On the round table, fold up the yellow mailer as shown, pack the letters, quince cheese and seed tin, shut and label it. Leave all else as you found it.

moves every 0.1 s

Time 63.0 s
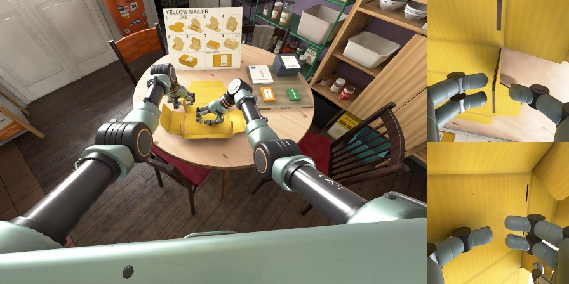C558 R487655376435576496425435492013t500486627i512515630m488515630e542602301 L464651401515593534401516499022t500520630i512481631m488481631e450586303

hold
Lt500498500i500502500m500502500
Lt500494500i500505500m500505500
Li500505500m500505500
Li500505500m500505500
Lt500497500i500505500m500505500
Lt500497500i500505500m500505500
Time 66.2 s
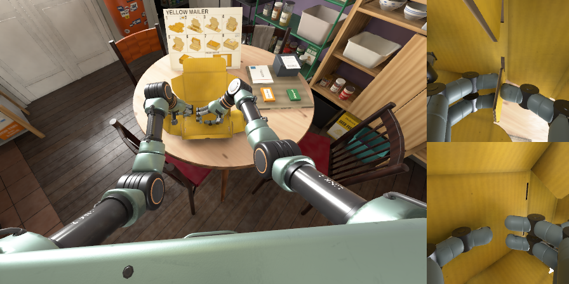C558 R487655376435576496425435493013t500486627i512515630m488515630e542602301 L466651384520589541402520505000t500510629i512494632m488494629e454612282

L502512492492500500500
L502511494
R500505496498501503500 L502508495496500500500
R500492498498502503500 L502507496t500488493m500508498
R504480497499503501500
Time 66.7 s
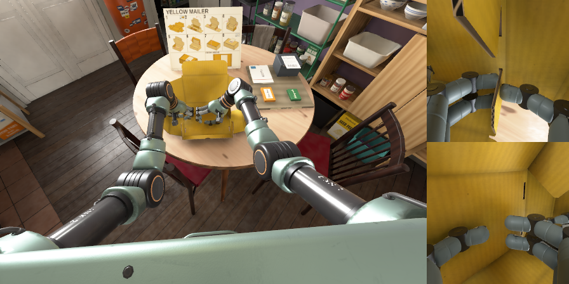C558 R487653375434575496425434495019t500479631i512515630m488515630e542603300 L466653382519592535402519503000t500510629i512494632m488493629e455611283

R511469496501503498500t500494503
R519464491503502495500t500506499
R528464485505500491500t500509497
R534473480505500488500t500509497
R538482477505501487500t500505498
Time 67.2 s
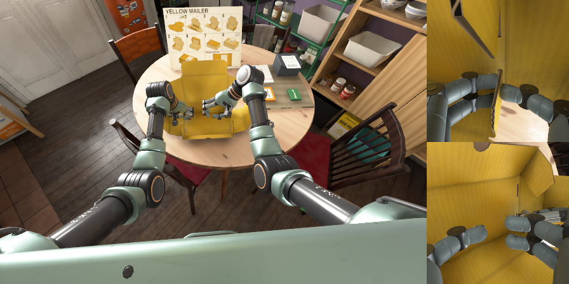C558 R498638369444583503417444493017t500481631i512515630m488515630e542610291 L466653381519592535402519503000t500510629i512494631m488494630e455611282

R537491477503501487500 Li500512490m500509496
R534496478502500488500
R524498485501500491500
R511500492
R502500498
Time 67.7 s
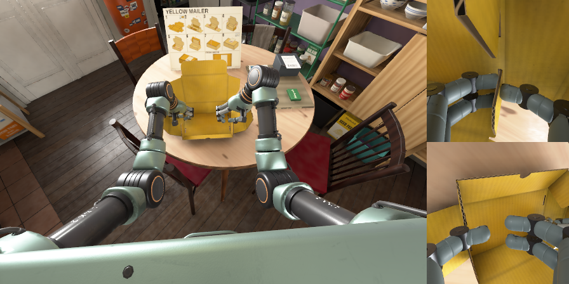C558 R513635361458591507409459492015t500483630i512515630m488515630e544616285 L466653381519592535402519503000t500510629i512494631m488494630e455611282

hold
hold
hold
hold
R501500500
hold
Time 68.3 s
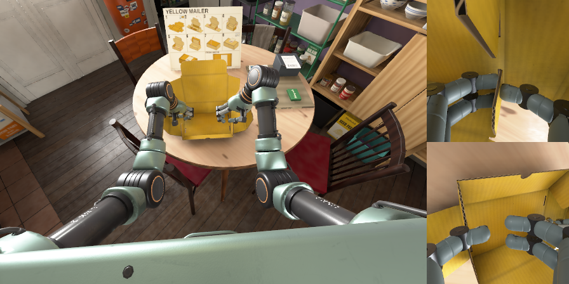C558 R513636361459591507409459492015t500483630i512515630m488515630e544616285 L466653381519592535402519503000t500510629i512494631m488494630e455611282

hold
hold
R501503499501499500500 L501506496
R502507499501497500500 L501508495
R502510499 L502510494
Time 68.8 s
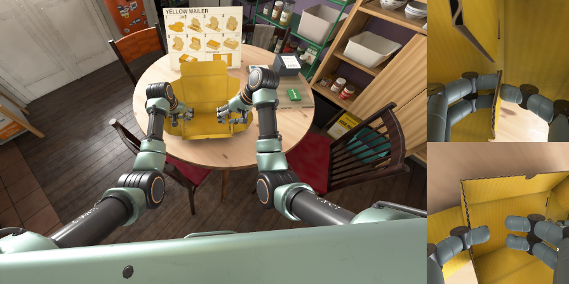C558 R513637361458591507409459490015t500483630i512515630m488515630e545616285 L466654381519592535402519503000t500510629i512494631m488494630e455611282

R501511500 L502511493
R500511502501500499500 L501512493t500489494i500513489m500508497
R500510504 L501511494499500499500
R499509508499500498500
R499508512499500498500t500496503 L501507496
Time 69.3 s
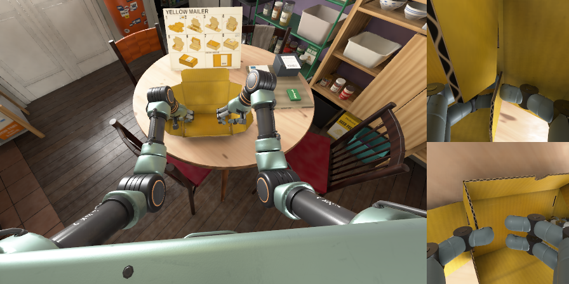C558 R513641365461592507408462489011t500487627i512515630m488515630e545616286 L467656380519591536402519503000t500510629i512494631m488494630e455613280

R498507515500500497500t500494504
R499507516500501497500
R498509516500501497500t500493504
R498510516500501497500t500494504
R498511515500500497500
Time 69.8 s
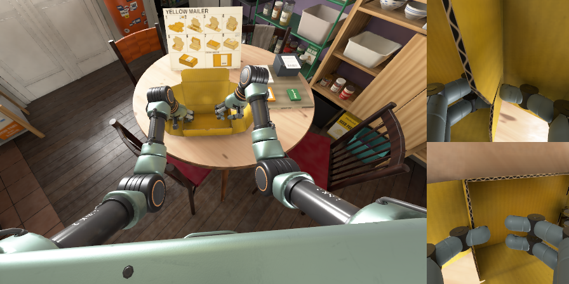C558 R513644373466594508406467489016t500483629i512515630m488515630e543611292 L467656380519591536402519503000t500510629i512494631m488494630e455613280

R498511513500500497500t500496503
R498512511
R497513509
R498512506500501500500t500498502
R498511502
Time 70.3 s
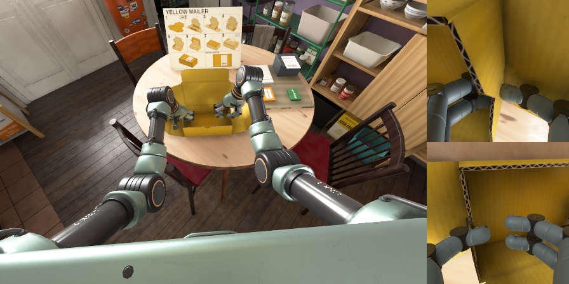C558 R512648378469595509405470490015t500484629i512515630m488515630e543607296 L467657380519591536402519503000t500510629i512494631m488494630e455613280

R498511501t500497503
R499510501
Rt500495504
hold
Rt500494505
hold
Rt500493505
Rt500493506 Lt500490495i500514488
hold
Rt500492506
Rt500492506
hold
Rt500492506 L500501501500500500500
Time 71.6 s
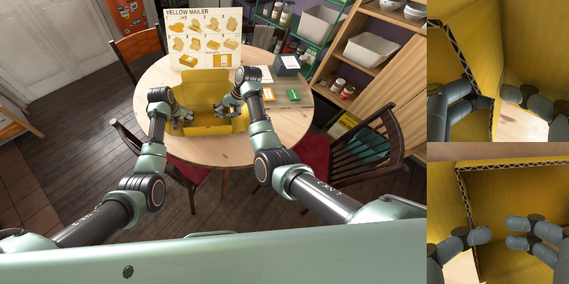C558 R512648379470595510405471490014t500484629i512515630m488515630e543607297 L467657380519592536402519503000t500510629i512494631m488494630e455613281

hold
Rt500491506
hold
Lt500491496i500513490
Rt500491506 L500503500t500496498i500506495m500504498
L501505499498501499500t500501500i500499500m500500501
L501506499t500502500i500498500m500498500
Rt500491506 Lt500503500i500497500m500497500
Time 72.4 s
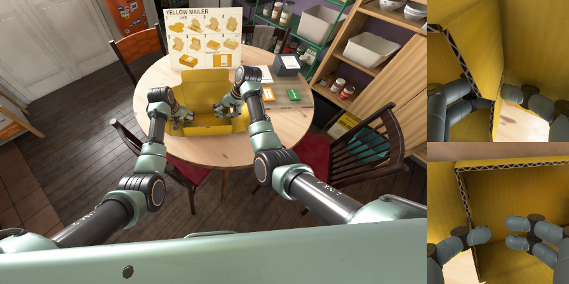C558 R512648379470595510405471490015t500484629i512515630m488515630e543607297 L467657380519592535402519503001t500511629i512493631m488493631e455613281

Lt500504500i500496500m500496499
L500501500t500510501i500489500m500490500
Lt500520502i500482500m500482501
Rt500490506 Lt500527502i500481500m500481501
Lt500525501m500486500
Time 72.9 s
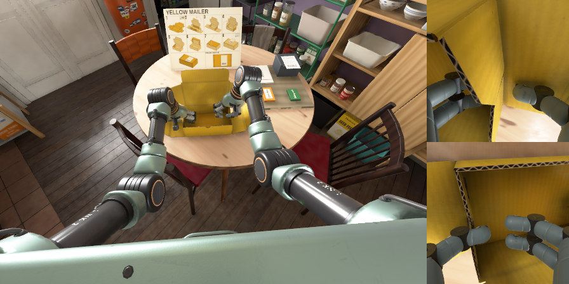C558 R512648379470595510405471490015t500484630i512515630m488515630e542607297 L467658380520592534402520503035t500529630i512476631m488476631e455613281

Lt500519501
hold
Lt500507502
Lt500503502
L499502500t500501502
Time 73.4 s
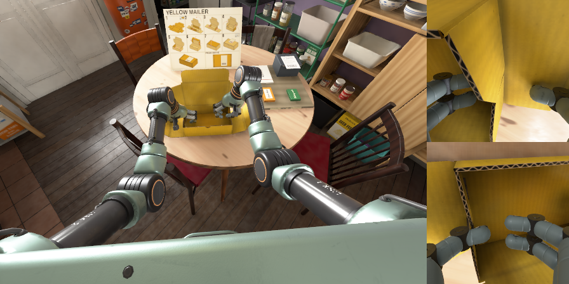C558 R511648379470595510405471490015t500483630i512515630m488515630e542606297 L467657380519592535402519503056t500543630i512469631m488469631e455613281

L499489498t500499502
L499472495t500497502
L497459492500500499500t500494500
Rt500491505 L493457490499500499500t500491499
L476465488495500495500t500493498
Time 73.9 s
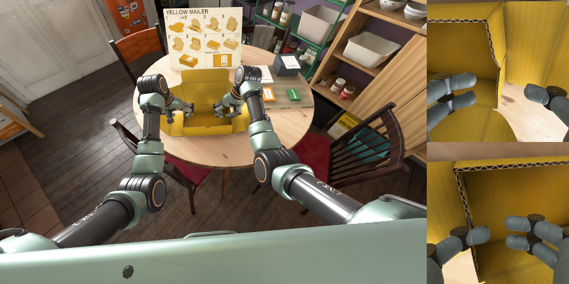C558 R511648379470595510405471490015t500483630i512515630m488515630e542607297 L465641376521592534402521503049t500535631i512469631m488469631e455613281

L455477486490500491500t500495499
L439485484487501488500t500498499
L435488484486501487500
L441496485487501488500
L451506487489500490500
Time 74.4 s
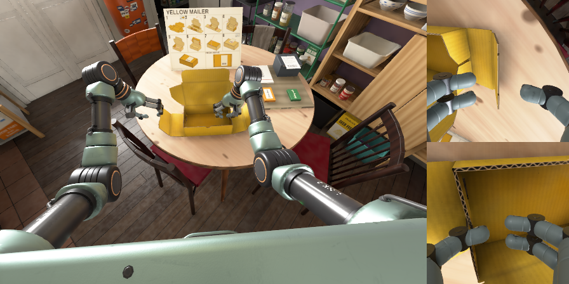C558 R512648379470595510405471490016t500482630i512515630m488515630e543607297 L436635366540591514409540498046t500532629i512469631m488469631e427609285

L468519491492500493500
Rt500493505 L487530497
L499527500
hold
L502502501
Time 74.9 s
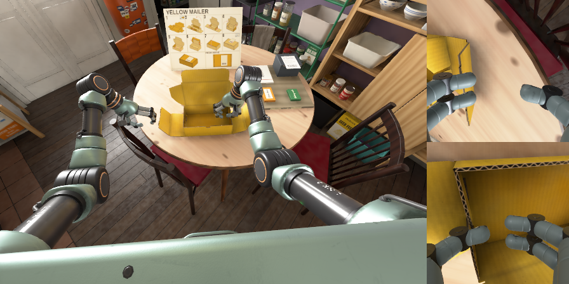C558 R512648379470595510405471490016t500483630i512515630m488515630e543607297 L430645365544589510410544495046t500532629i512469631m488469631e419608283

hold
Rt500493505
hold
hold
L502499502
Rt500494505
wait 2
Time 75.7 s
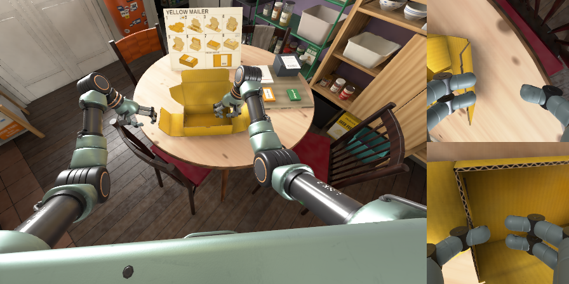C558 R512648379470595510405471490015t500483629i512515630m488515630e543607297 L430645365543590510410544495046t500532629i512469631m488469631e420608283

L495509500
L492516499
L501513500500500502500
L515504502500500504500
L528497503500500505500
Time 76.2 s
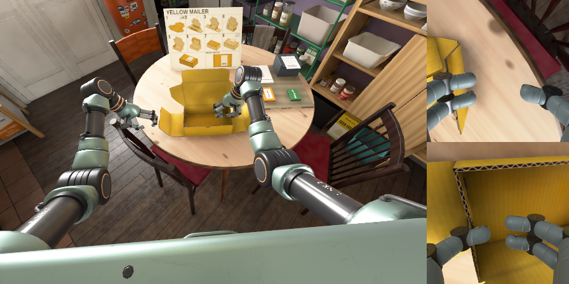C558 R512648379470595510405471490015t500484630i512515630m488515630e543607297 L431649365541591510409542495046t500532629i512469631m488469631e422609283

L533494503499499505500
L534494503500499501500i500499500
L534496503500500496500
L531499503500501488500
Rt500492505 L530502503501502481500i500499500
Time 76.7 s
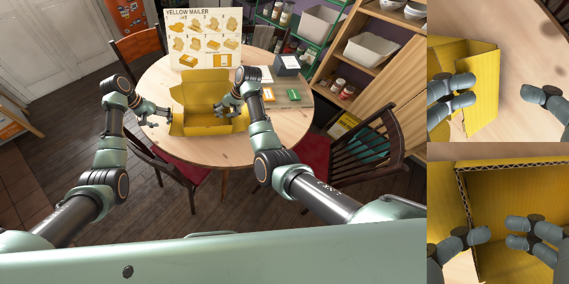C558 R512648379470595510405471490015t500484629i512515630m488515630e543607297 L448646366545589510411546495046t500532629i512469631m488469631e431611284

L529503503502502477500
L530502503502501477500
L529501502500501482500
L527501500499501490500
L522499500498500501500i500498501
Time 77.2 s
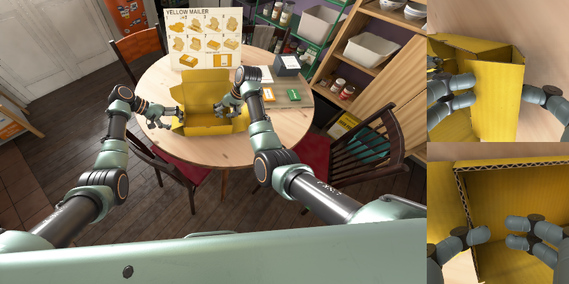C558 R512648379470595510405471490015t500483630i512515630m488515630e543607297 L463647367572569509431572498046t500533629i512470630m488469631e431611283

L519498501498499510500
L517497502499499517500t500499500
L516498502498499521500
L516500502498499523500t500500501m500501500
L516503502498499523500t500498500i500503499m500502499
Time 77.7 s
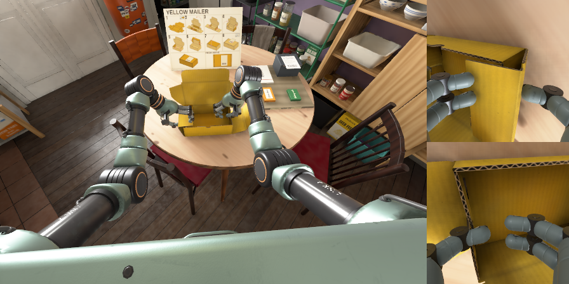C558 R512648379470595510405471490015t500483630i512515630m488515630e543606297 L471646368549587508413550495048t500533630i512467631m488469631e445610285

L512508502498499520500t500496500m500503499
L508513501497499516500
L504517501497500514500
L502517501497500513500
L502512501498500509500m500500501
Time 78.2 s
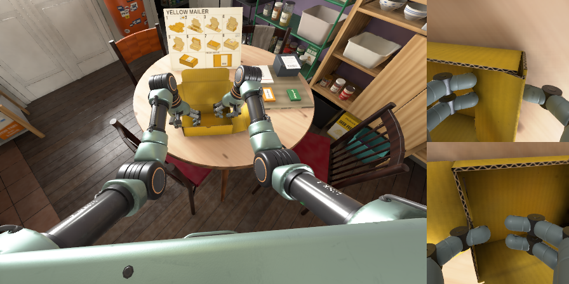C558 R512648379470595510405471490015t500483630i512515630m488515630e543606297 L473652368523597504403523492044t500532630i512470630m488472629e457607288

Lt500499500
L501503500m500499501
Li500499500
Rt500493505 Li500500501m500501500
L500505500501500500500t500495499i500503500m500504500
L500507500502500499500i500504499m500504499
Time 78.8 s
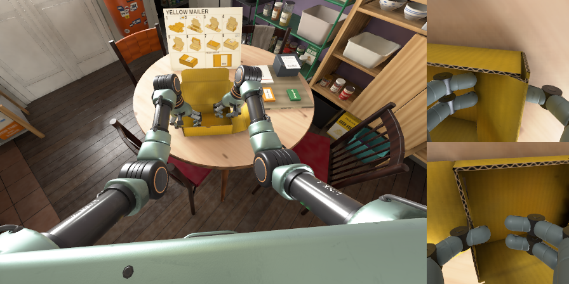C558 R512648379470595510405471490015t500483630i512515630m488515630e543606297 L473653368520598504402520492044t500532629i512470630m488471630e458606287

L499509500t500492497i500506498m500506499
L498509500500500501500t500492498i500506499m500506499
L498509500t500492498i500505499m500506499
L498509500t500493499i500505499m500506499
L498507500499500501500t500493499i500505499m500505499
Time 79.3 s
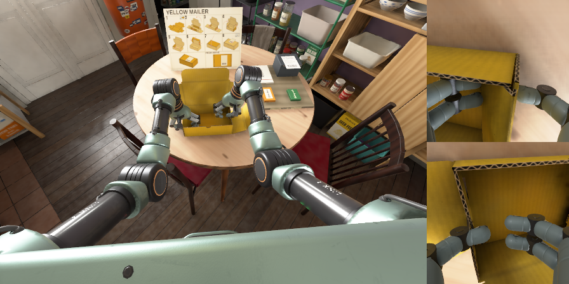C558 R512648379470595510405471490015t500483630i512515630m488515630e543606297 L471657368519598505402519492031t500525627i512477629m488477629e457608286

L498506500t500493499i500505499m500505499
L498504500501500500500t500493499i500505499m500506499
L497504500t500492499i500506499m500507499
L496504500501500500500t500492499i500507499m500508498
L496504500501500501500t500492499i500508498m500509497
